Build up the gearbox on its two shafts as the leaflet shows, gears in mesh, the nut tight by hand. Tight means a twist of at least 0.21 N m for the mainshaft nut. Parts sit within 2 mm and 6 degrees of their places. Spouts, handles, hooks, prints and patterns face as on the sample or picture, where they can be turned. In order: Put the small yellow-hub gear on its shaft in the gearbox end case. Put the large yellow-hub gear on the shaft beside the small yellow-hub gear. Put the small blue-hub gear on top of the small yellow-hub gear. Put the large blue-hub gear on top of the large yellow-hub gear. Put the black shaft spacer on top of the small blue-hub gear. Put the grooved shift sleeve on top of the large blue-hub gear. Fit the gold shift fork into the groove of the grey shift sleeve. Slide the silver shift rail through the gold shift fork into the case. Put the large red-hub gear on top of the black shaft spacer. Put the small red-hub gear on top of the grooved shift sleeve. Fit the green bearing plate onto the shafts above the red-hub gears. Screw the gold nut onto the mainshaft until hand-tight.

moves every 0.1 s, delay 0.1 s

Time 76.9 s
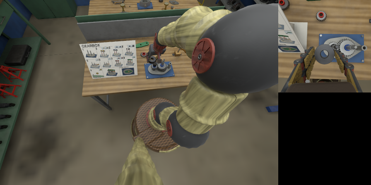C569 R527659380494594532599501515056e535531274

R551498516500509499500
R545501514500508498500
R533504510501506498500
R521506505501503499500
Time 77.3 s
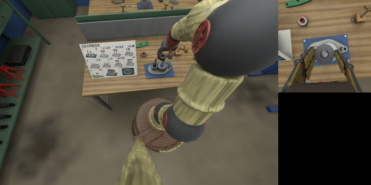C569 R547659387499595532600500503056e536531280

R510503501
hold
R500498499
hold
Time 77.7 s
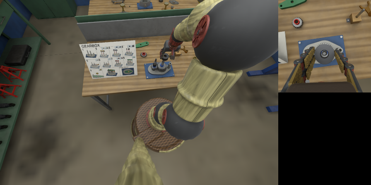C569 R551661388500594533600500502056e537532283

hold
hold
R500497498
hold
R499497498
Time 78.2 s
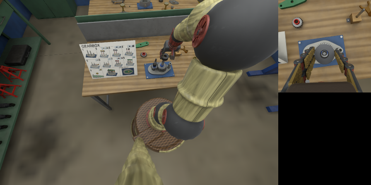C569 R551661388500594533600500501056e537532284

hold
hold
hold
R501504499
R501511499
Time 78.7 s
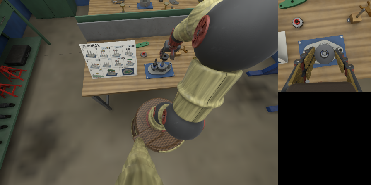C569 R551661388500594533600500501056e537532283

R500518499
R500520499
R500517498
R500512498
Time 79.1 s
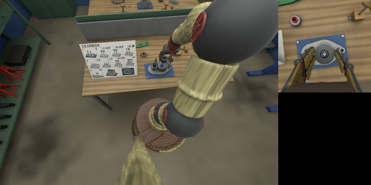C569 R551669388500595533600500501056e538533289

R500515498
R500519498
R500519499
R500516499
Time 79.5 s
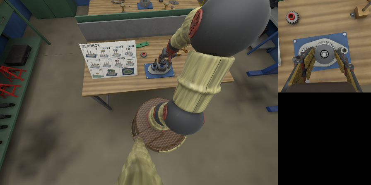C569 R551677388500594533600500501056e539536294

R500512499
R500507499
R500502499
hold
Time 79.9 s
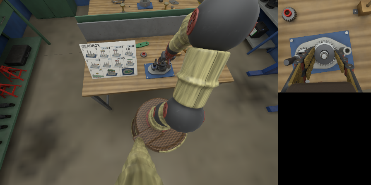C569 R551684388500594533600500501056e540538299

hold
R500499499500500500511
hold
hold
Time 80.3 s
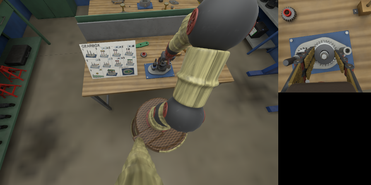C569 R551684388500594533600499501056e540538299

hold
hold
hold
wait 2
R500491499
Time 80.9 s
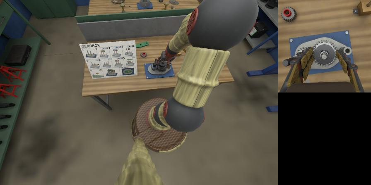C569 R551684388500594533600500501067e540538299

R500482499
R500470499500501500500
R502461499500502500500
R510456506500505500500
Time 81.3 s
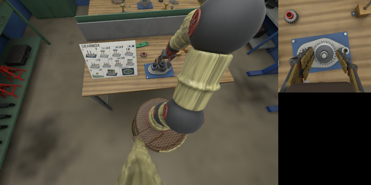C569 R551677388500594533600500501067e539536294

R519458515499508500500
R530470524499510500500
R538484530499512500500
R542496532499513500500
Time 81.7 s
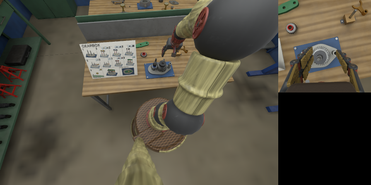C569 R558660395503595532600500490067e539532291

R542502533499513500500
R542507532499514500500
R541510531500515500500
R540512531500515499500
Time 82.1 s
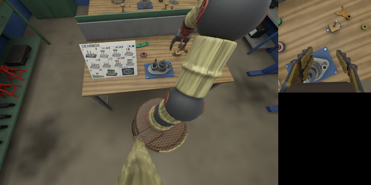C569 R576661409508596528596500471067e545537306

R539514530500515499500
R538517530500515500500
R538520529500515500500
R537522529500515500500
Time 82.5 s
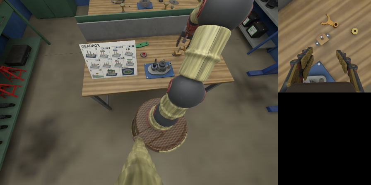C569 R593668423514596524587500450067e553545322

R536524529501514500500
R535527527501513499500
R532529525500512499500
R527530521500510500500
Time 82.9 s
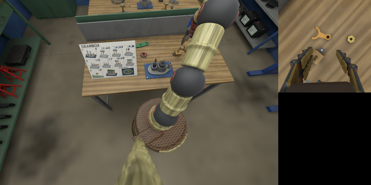C569 R609679435518596520574500433067e562559338

R522530517501508500500
R513525510501506499500
R505517504501503499500
R500507500
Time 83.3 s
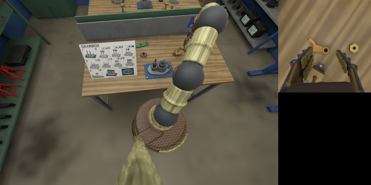C569 R618692443520597516565500424067e568572348

hold
R499498499501500500500
hold
R500500499500501500475
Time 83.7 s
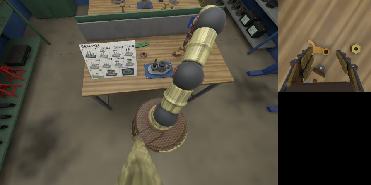C569 R619694443520596517564500423067e569573349

R501502498500502500500
R501504498500504500500
R502507497500506500500
R502510497500507500500
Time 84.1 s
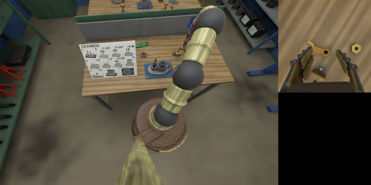C569 R619696443520597516561500421066e569574350

R501511498
R500511498501502500500
R499510498
R499509498
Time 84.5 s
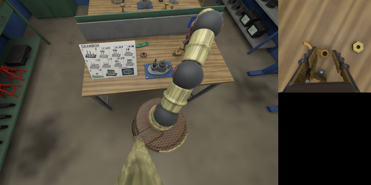C569 R620702443521597515556500417042e570577351

R500504499
R500500499
hold
hold
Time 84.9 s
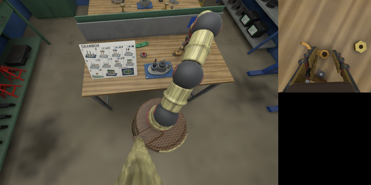C569 R620705443521597515556501417042e570579352

hold
hold
R499497499
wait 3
R500498498500500500460
R500498498500500500460
R499498499500500500460
R499498499
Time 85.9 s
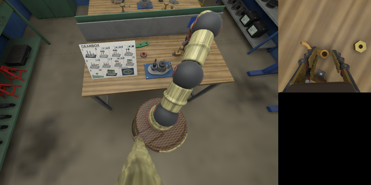C569 R620705443521597515556501417042e570579352

hold
R500498498500500499460
hold
R499497499500500500500
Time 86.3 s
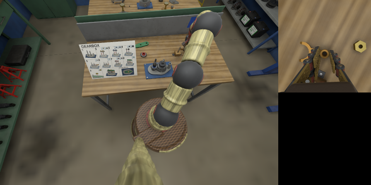C569 R620705443522596515556500417025e570579352

hold
R500497499
hold
hold
hold
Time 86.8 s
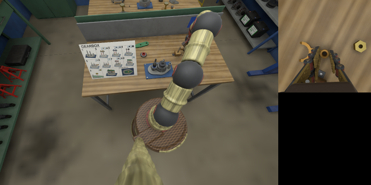C569 R620705443522597514556500417024e570579352

R500490499
R499480499
R499466498501498500500
R497457496500495500500
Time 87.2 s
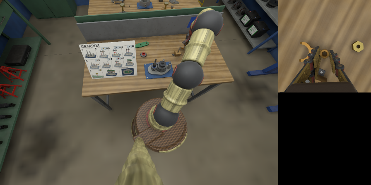C569 R620700442522596515556500417024e569577351

R492452489500489500500
R485453482500484500500
R480461476500482500500
R477470473499482500500
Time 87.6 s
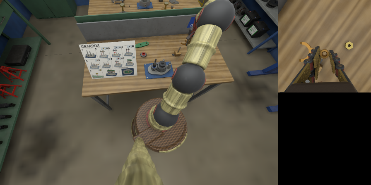C569 R615680437519596520570500429024e566564341

R475479471499481501500
R474484470499481501500
R475488469499481500500
R474490469499481500500
